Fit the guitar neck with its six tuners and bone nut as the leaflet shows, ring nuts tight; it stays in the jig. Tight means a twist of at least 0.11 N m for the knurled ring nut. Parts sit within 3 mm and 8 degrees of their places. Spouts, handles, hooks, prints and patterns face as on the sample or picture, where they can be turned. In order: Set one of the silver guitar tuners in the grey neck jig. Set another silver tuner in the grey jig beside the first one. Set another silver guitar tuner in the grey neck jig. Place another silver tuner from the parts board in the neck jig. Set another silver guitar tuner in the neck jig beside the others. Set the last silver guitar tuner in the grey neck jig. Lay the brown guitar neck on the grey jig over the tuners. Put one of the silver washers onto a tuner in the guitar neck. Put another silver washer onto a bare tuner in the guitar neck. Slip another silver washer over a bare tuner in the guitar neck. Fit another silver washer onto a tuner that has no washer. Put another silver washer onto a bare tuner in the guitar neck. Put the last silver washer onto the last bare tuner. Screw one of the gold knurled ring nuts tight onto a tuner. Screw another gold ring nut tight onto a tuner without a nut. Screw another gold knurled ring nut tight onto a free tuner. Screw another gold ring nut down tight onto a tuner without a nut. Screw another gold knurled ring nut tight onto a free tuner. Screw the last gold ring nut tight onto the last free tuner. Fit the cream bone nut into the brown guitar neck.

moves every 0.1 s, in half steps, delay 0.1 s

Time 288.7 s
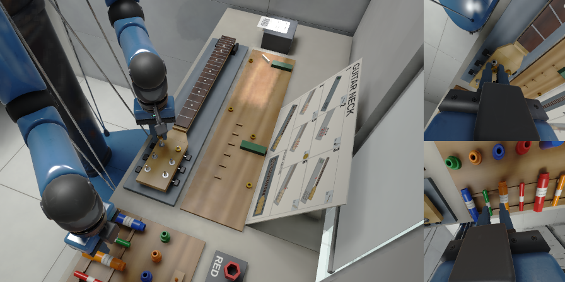C555 R447666297500600500465500406023e403627361 L469665368500600501599500512015e442622442

L501520497
L499518498
L500518500
L500516500
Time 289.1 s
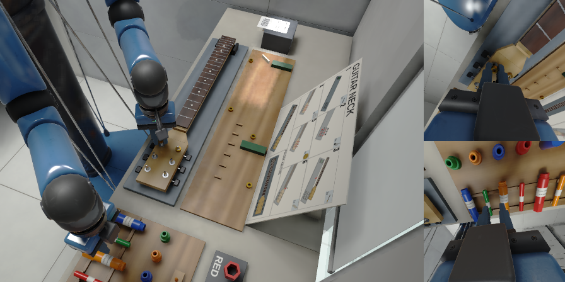C555 R447666297500600500465500406023e403627361 L469669368500600500599500512015e442622442

L500514500
L500512500
L500510500
hold
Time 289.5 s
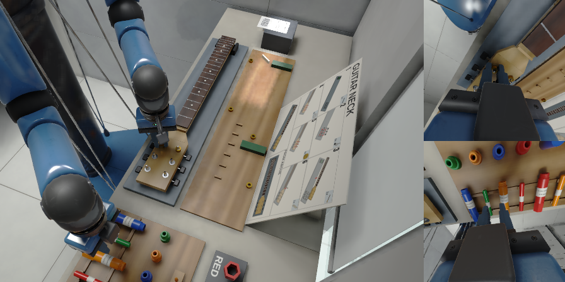C555 R447666297500600500465500406023e403627361 L469672368500600500599500512015e442622442

hold
L500502500498550501500
L500502500500600500500
L500502500500616500500
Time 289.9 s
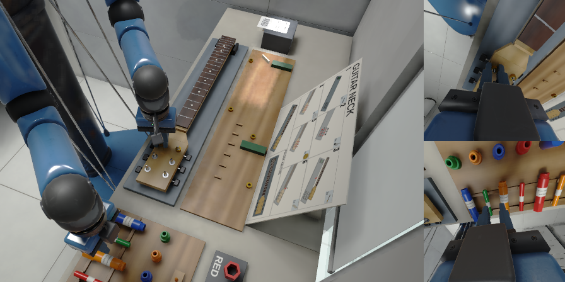C555 R447666297500600500465500406023e403627361 L469672368500600500599500486015e442622443

L500502500500618500500
L500502500500618500500
L500502500500618500500
L500502500500618500500
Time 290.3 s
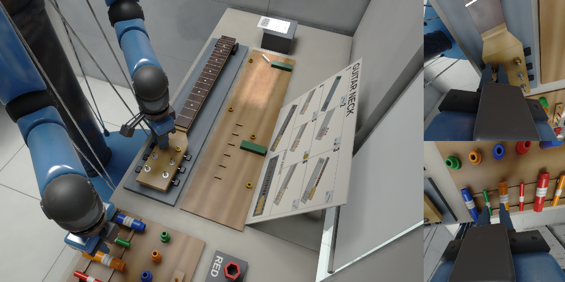C555 R447666297500600500465500406023e403627361 L469673368500600500551500414015e442622442

L500502500500618500500
L500502500500620500500
L500502500500620500500
L500502500500618500500
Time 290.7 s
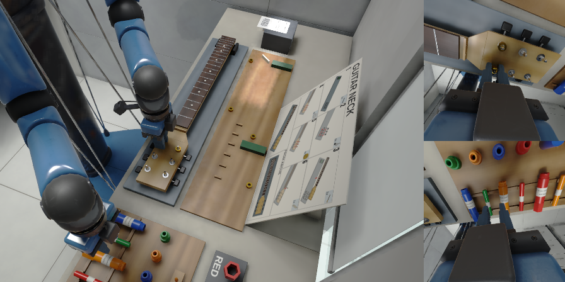C555 R447666297500600500465500406023e403627361 L469673368500600500465500406015e442622443

L498502501500618500500
L498502501500618500500
L498502501502618499500
L500502500502620499500
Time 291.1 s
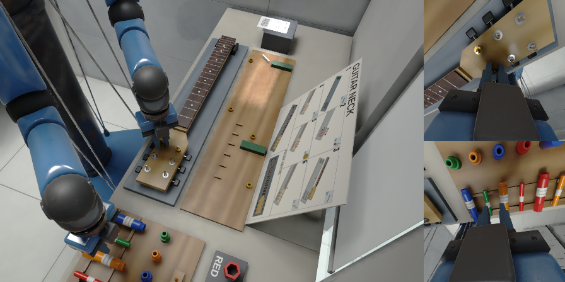C555 R447666297500600500465500406023e403627361 L469673368500600500405500469015e442622443

L500502500500618500500
L498502501500618500500
L498502501500618500500
L498502501500618500500
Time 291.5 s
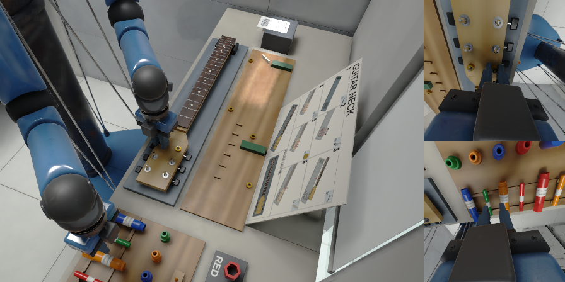C555 R447666297500600500465500406023e403627361 L469673368501600500416500555015e442622442

L500502500500618500500
L500502500502618499500
L500502500500620500500
L500502500500620500500
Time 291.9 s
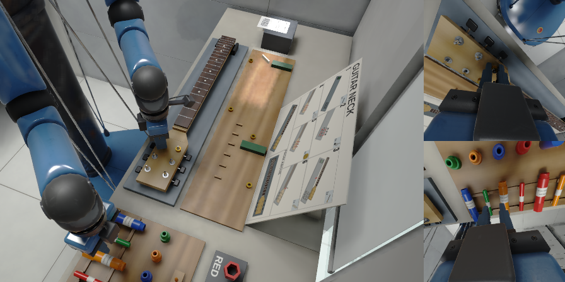C555 R447666297500600500465500406023e403627361 L469673368501600500491500600015e442622442

L500502500500618500500
L500502500500618500500
L500502500500610500500
L500502500500568500500
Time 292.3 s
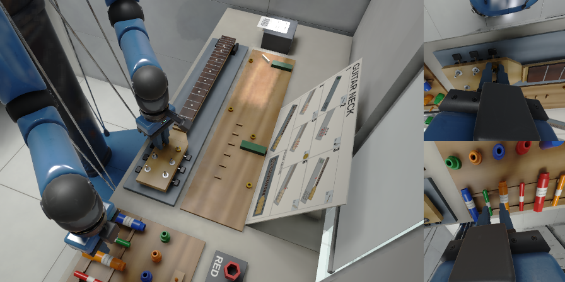C555 R447666297500600500465500406023e403627361 L469673368500600500572500570015e442622443

L500502500500524500500
hold
hold
L500502500500500500510
L500502500500500500505
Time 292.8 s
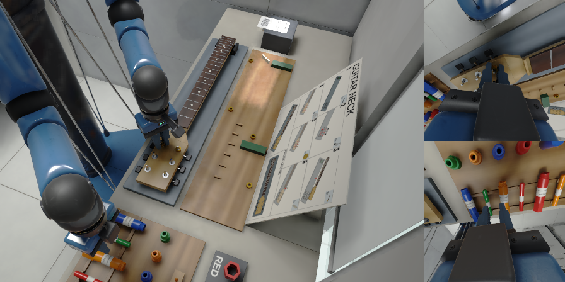C555 R447666297500600500465500406023e403627361 L469673368500600500584500554015e442622443

hold
hold
L500500500500492500500
L498498501500450500500
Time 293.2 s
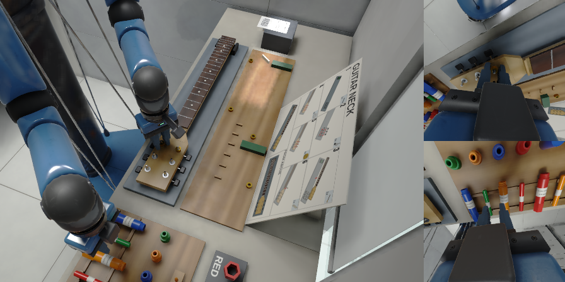C555 R447666297500600500465500406023e403627361 L469673368500600500584500555020e442622443

L498496501500406500500
L500498500500388500500
L500498500500384500500
L500500500500382500500
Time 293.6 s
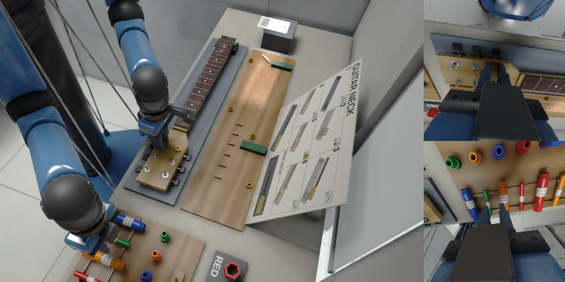C555 R447666297500600500465500406023e403627361 L469673368500600500529500596020e442622442

L500500500500382500500
L500500500500382500500
L500498500500384500500
L500500500500384500500
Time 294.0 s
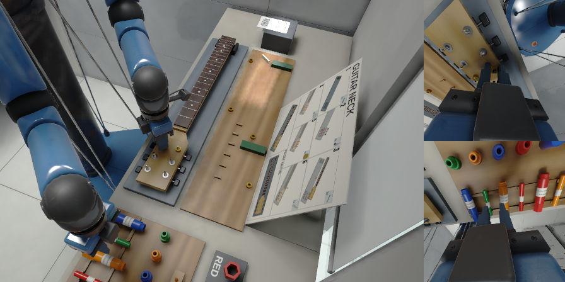C555 R447666297500600500465500406023e403627361 L469673368500600500443500582020e442622442

L500500500500384500500
L500500500500384500500
L500498500500382500500
L500498500500382500500
